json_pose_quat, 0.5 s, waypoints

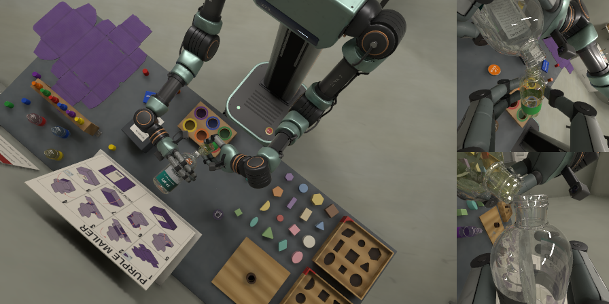R 657 54 284, 21 98 -1, 5 0 100, 12, tips 0 -19 143, 12 10 143, -12 10 143. L 551 32 252, 9 -75 -65, -65 -54 53, 30, tips 0 23 144, 12 -24 146, -12 -25 146. Base. Camera 659 202 1303, -13 -10 -99, -62 78 0
{"right": {"position": [0.657, 0.054, 0.284], "rotation": [0.058, 0.092, 0.704, 0.702], "gripper": 0.012, "thumb": [0.000, -0.019, 0.143], "index": [0.012, 0.010, 0.143], "middle": [-0.012, 0.010, 0.143]}, "left": {"position": [0.551, 0.032, 0.252], "rotation": [0.376, 0.857, -0.302, 0.183], "gripper": 0.030, "thumb": [0.000, 0.023, 0.144], "index": [0.012, -0.024, 0.146], "middle": [-0.012, -0.025, 0.146]}, "base": [0.000, 0.000, 0.000]}

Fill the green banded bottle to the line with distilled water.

{"right": {"position": [0.656, 0.054, 0.285], "rotation": [0.064, 0.087, 0.703, 0.703], "gripper": 0.000, "thumb": [0.000, -0.002, 0.137], "index": [0.012, 0.000, 0.140], "middle": [-0.012, 0.006, 0.141]}, "left": {"position": [0.550, 0.032, 0.252], "gripper": 0.015, "thumb": [0.000, -0.008, 0.130], "index": [0.012, -0.001, 0.137], "middle": [-0.012, -0.001, 0.138]}}
